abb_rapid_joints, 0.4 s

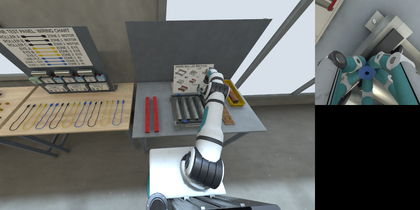R joints 25 72 43 0 65 169, 729 -304 101, 0 0 -100, -97 24 0, 21, tips 0 -18 146, 17 -6 146, 11 14 146, -11 15 147, -18 -5 147. Torso joints 768. Base. Camera 18 180 886, 60 -3 -80, -6 -100 0
MoveAbsJ [24.5,71.9,42.7,0.2,65.1,169.2], vmax, fine, tool0;
g_MoveTo 20.8;
Set_thumb [0.0,-18.5,146.2];
Set_index [16.7,-5.7,146.0];
Set_middle [11.0,14.3,145.7];
Set_ring [-11.1,15.1,146.6];
Set_little [-18.3,-5.2,146.5];
Set_torso [767.8];
Set_base [0.0,0.0,0.0];

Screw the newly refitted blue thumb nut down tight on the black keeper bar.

MoveAbsJ [24.5,71.7,43.0,0.2,65.0,162.8], vmax, fine, tool0;
g_MoveTo 23.0;
Set_thumb [0.0,-19.6,146.4];
Set_index [17.8,-5.7,146.1];
Set_middle [11.0,15.3,145.7];
Set_ring [-11.2,16.2,146.7];
Set_little [-19.4,-5.2,146.6];
Set_base [0.2,0.0,0.0];
